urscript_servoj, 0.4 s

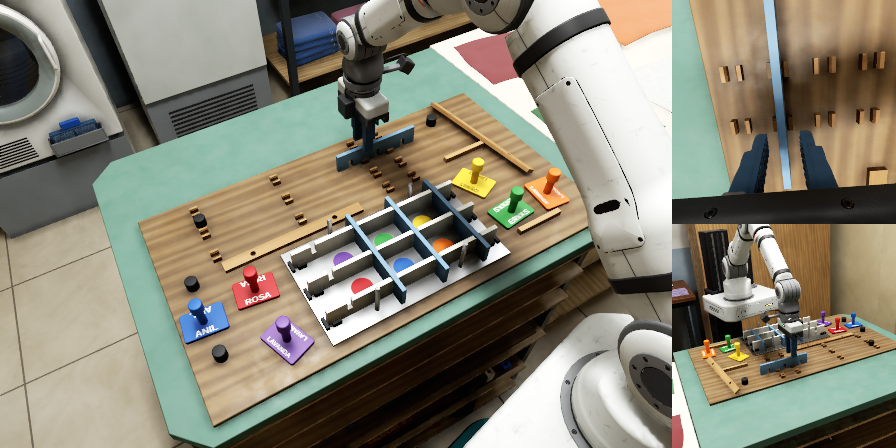R joints 13 50 81 0 49 90, 682 -140 69, 1 -1 -100, -98 21 -1, 28. Torso joints 564. Base. Camera 119 373 719, 51 -39 -77, -65 -76 -5
servoj([0.2194, 0.8718, 1.4055, -0.0068, 0.8579, 1.5701])
rq_move(190)
set_torso([0.564])
set_base([0.000, 0.000, 0.0000])

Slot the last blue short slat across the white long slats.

servoj([0.2167, 0.9154, 1.4037, -0.0074, 0.8160, 1.5732])
set_base([0.000, 0.000, -0.0002])
